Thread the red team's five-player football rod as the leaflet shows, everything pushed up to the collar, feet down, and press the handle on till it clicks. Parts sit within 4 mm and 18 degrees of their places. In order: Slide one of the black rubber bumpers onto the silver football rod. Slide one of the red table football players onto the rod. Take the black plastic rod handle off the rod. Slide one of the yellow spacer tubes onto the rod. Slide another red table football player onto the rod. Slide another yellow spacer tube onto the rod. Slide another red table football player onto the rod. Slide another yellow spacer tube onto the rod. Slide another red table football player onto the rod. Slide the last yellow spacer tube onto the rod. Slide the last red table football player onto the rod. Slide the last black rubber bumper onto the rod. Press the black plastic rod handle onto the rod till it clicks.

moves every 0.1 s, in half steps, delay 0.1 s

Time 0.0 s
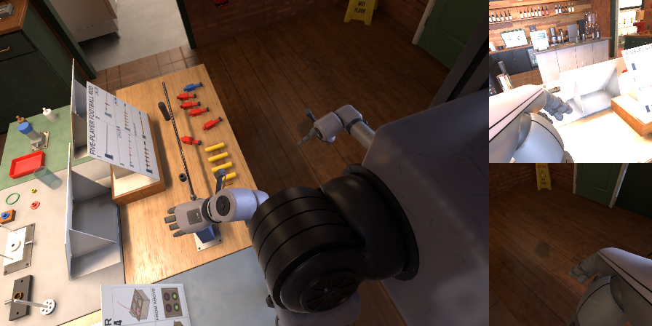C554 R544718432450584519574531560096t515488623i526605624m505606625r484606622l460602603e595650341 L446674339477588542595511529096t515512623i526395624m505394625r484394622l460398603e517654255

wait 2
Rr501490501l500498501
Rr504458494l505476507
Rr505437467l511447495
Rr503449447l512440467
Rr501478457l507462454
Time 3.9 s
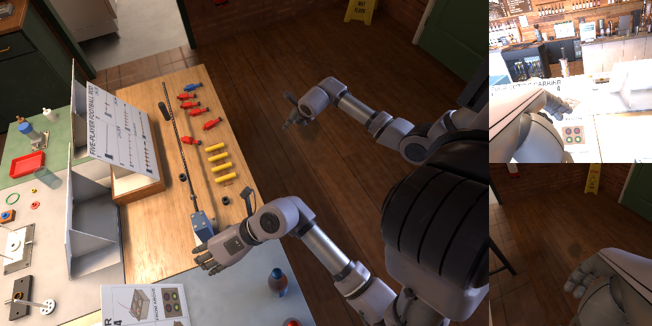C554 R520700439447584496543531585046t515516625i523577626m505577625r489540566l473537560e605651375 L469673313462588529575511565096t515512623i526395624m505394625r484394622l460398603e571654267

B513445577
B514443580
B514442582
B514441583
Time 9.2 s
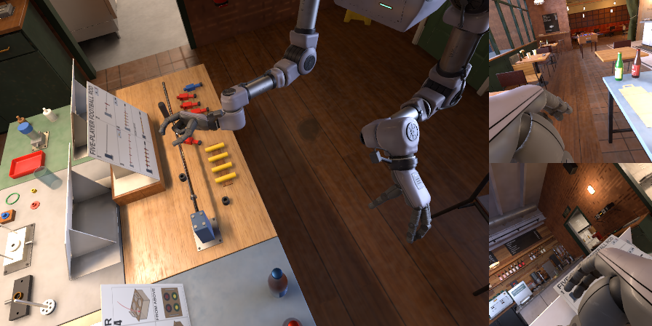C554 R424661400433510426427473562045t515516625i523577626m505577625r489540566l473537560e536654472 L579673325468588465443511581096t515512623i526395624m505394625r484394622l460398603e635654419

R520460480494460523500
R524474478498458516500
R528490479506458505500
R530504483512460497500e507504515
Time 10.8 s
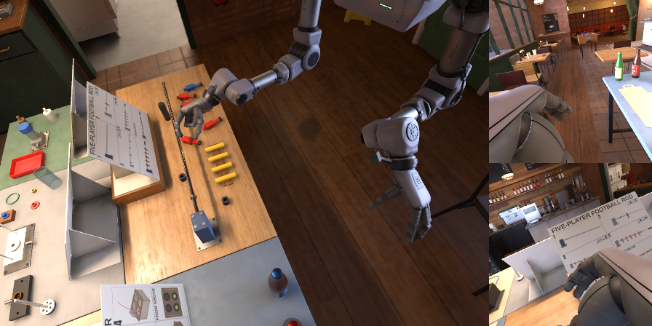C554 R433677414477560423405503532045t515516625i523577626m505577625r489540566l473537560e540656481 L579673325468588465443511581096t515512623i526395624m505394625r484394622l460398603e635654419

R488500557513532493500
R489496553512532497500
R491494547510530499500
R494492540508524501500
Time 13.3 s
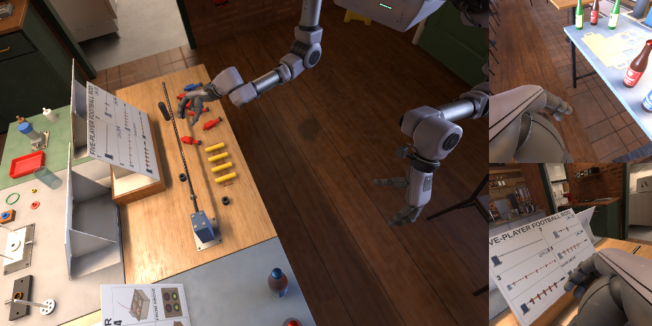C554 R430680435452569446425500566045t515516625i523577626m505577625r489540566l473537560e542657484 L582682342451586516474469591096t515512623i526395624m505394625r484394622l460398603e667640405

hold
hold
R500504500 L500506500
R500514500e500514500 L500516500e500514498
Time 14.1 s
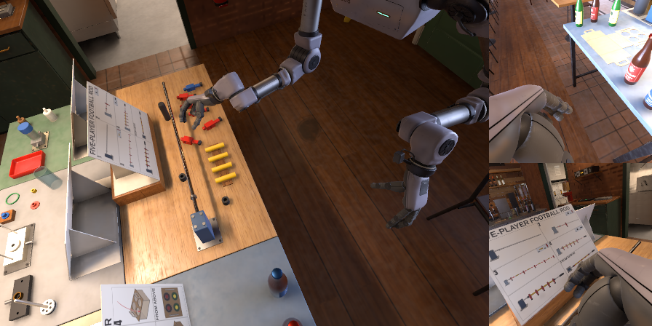C554 R429688435452569446425500566045t515516625i523577626m505577625r489540566l473537560e542664484 L582690343451586516474469591096t515512623i526395624m505394625r484394622l460398603e667648405

R500554500e500542502 L500554500e495546506
R500548500e500542500 L500546500e498544502
R500540500e500542500 L500540500e500542498
R500540500e500542500 L500540500e500542498
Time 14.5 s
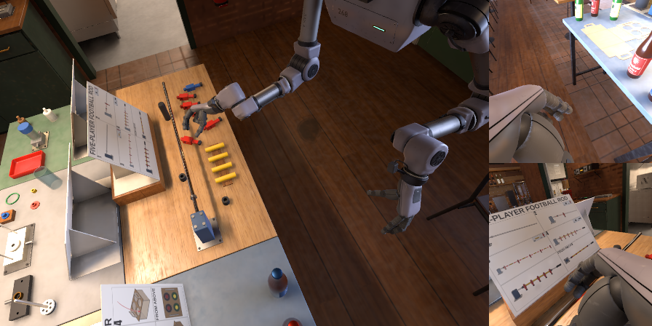C554 R429698435452569446425500566045t515516625i523577626m505577625r489540566l473537560e542671484 L582699343451586516474469591096t515512623i526395624m505394625r484394622l460398603e667655406

R500544500e500544500 L500544500e500544500
R500542500e500542500 L500542500e500542500
R500542500e500540500 L500542500e498542500
R500540500e500540500 L500542500e500542498
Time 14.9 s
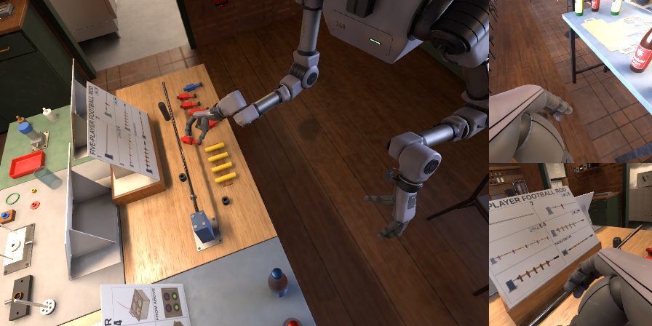C554 R429708435452569446425500566045t515516625i523577626m505577625r489540566l473537560e542683484 L582710342451586516474469591096t515512623i526395624m505394625r484394622l460398603e667667406

R500542500e500542500 L500542500e500542498
R500542500e500542500 L500542500e500542498
R500542500e500542500 L500542500e500542500
R500540500e500542500 L500540502e500542500
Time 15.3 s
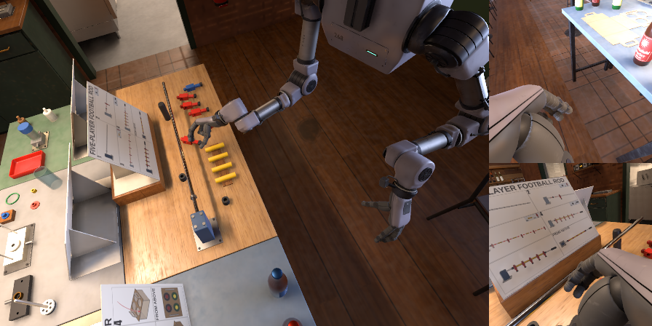C554 R429717435452569446425500566045t515516625i523577626m505577625r489540566l473537560e542692484 L582719342451586516474469591096t515512623i526395624m505394625r484394622l460398603e667676406

R500542500e500542500 L500542500e500542498
R500542500e500542500 L500544500e500542498
R500542500e500540500 L500542500e500542498
R500542500e500542500 L500542500e500542500
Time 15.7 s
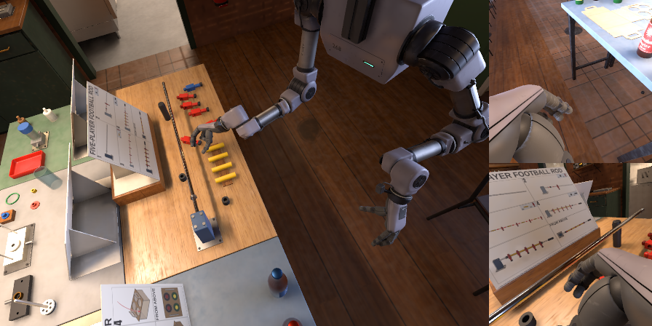C554 R429726435452569446425500566045t515516625i523577626m505577625r489540566l473537560e542701484 L582728343451586516474469591096t515512623i526395624m505394625r484394622l460398603e667685406

R500540500e500542498 L500540500e500542498
R500532500e500542498 L500532500e503540494
R500524500e500536498 L500524500e505534490
R500514500e500522498 L500514500e503518492
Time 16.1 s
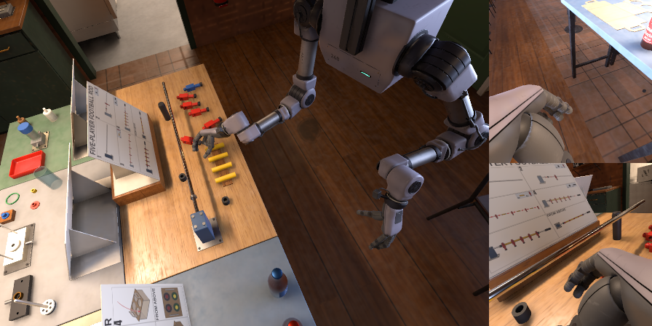C554 R429733435452569446425500566045t515516625i523577626m505577625r489540566l473537560e542708484 L582735343451586516474469591096t515512623i526395624m505394625r484394622l460398603e667692405

hold
hold
R486514495
R473526489
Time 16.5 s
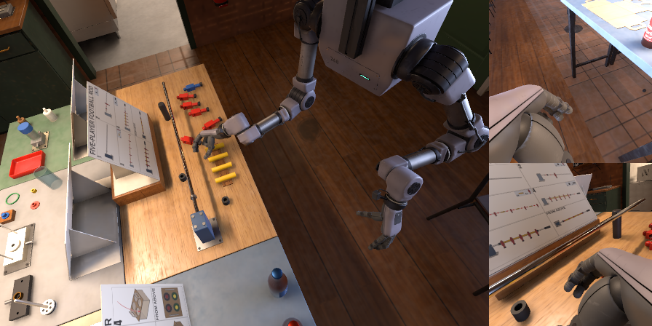C554 R429734435452569446425500566045t515516625i523577626m505577625r489540566l473537560e542711484 L582736343451586516474469591096t515512623i526395624m505394625r484394622l460398603e667694405

R456534476
R449536465 L500500500
R448532457
R454526455
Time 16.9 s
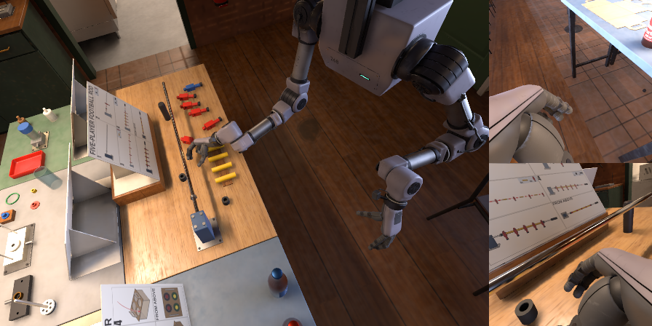C554 R419742429452569446425500566045t515516625i523577626m505577625r489540566l473537560e533709480 L582736343451586516474469591096t515512623i526395624m505394625r484394622l460398603e667694405

R466518460
R477512470
R487506485500500498500
R496502496
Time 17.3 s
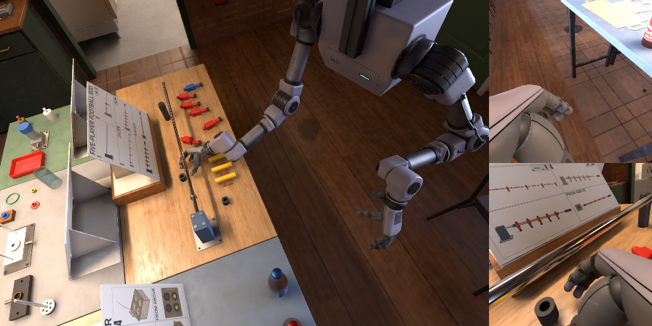C554 R412745421452569446425500566045t515516625i523577626m505577625r489540566l473537560e524706473 L582736343451586515474469591096t515512623i526395624m505394625r484394622l460398603e667694405

hold
hold
R489506489
R480512476
R477512472
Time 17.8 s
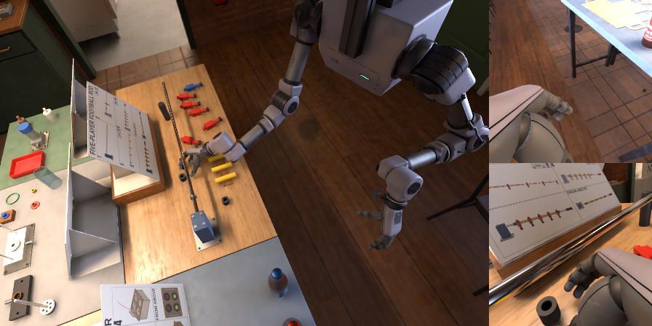C554 R411746420453570446425500566045t515516625i523577626m505577625r489540566l473537560e520704470 L582736343451586516474469591096t515512623i526395624m505394625r484394622l460398603e667694405

R480510476
R489508487
hold
R502504500500500500500m500501501
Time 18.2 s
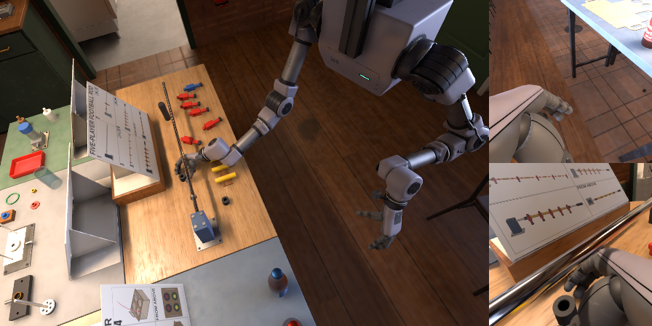C554 R407748416452570446425500566045t515516625i523577626m505576624r489540566l473537560e516701467 L582736343451586516474469591096t515512623i526395624m505394625r484394622l460398603e667694405

hold
hold
Rt500502500i500498500m500500501
Rt500506500i499494500m500496501
Rt500509500i499491500m500493501
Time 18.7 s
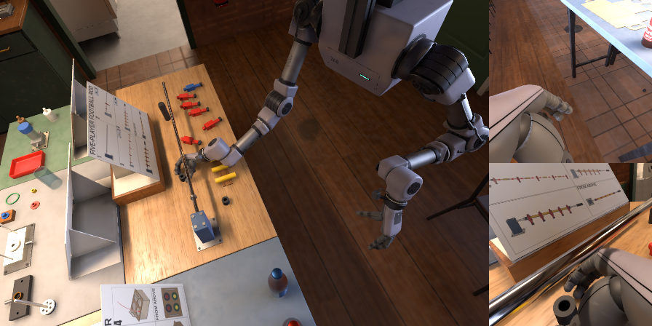C554 R407748416452569446425500566043t515517625i523576626m505576625r489540566l473537560e516701467 L582736343451586516474469591096t515512623i526395624m505394625r484394622l460398603e667694405

Rt500511500i499489500m500490500
Rt500505500i499494500m500494500
Rt500504500i500496500m500494500
Rt500502499m500499500
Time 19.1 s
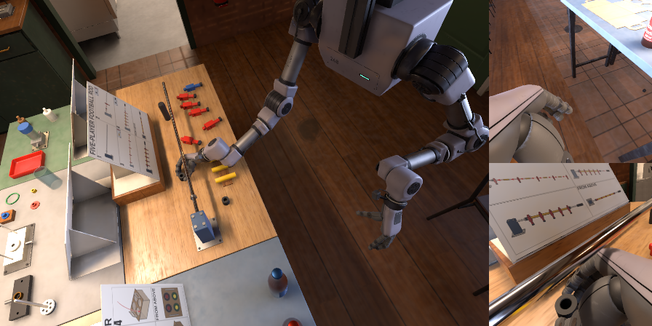C554 R407747416452569446425499566027t515526625i522567626m505568626r489540566l473537560e516701467 L582736343451586516474469591096t515512623i526395624m505394625r484394622l460398603e667694405

Rt501506498i500495498m500498499r500500499l500500499
Rt501511497i499493498m500496498r500500497l500500497
Rt501512497i499493498m500495498
R504504502r500500497l500500497
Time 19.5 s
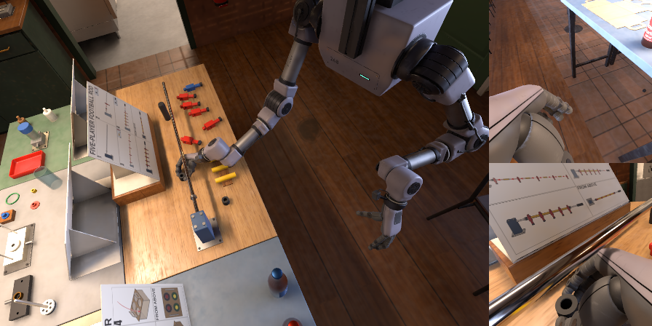C554 R407748416452569446425500566024t515528624i522566626m505567625r489540564l473538557e516701467 L582736343451586516474469591096t515512623i526395624m505394625r484394622l460398603e667694405

R515498516i499493498r500500497l500500498
R531490533l500500498
R547478553t502508498m500497499r500500497l500500498
R556470568502500500500t502507499i500494499l500501498
